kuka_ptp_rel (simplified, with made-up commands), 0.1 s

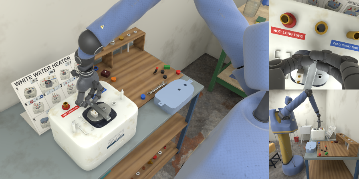R joints 127 4 -127 107 -49 26 -93, 680 96 235, -1 -2 -100, 22 -98 2, 0, tips 0 -12 160, 15 -1 156, -15 15 162. Torso joints 706. Base. Camera -12 527 1113, 50 -52 -70, -67 -74 7

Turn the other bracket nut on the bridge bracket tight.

PTP_REL {A1 -0.41, A2 0.27, A3 0.56, A4 -0.08, A5 -0.89, A6 -0.21, A7 4.04}
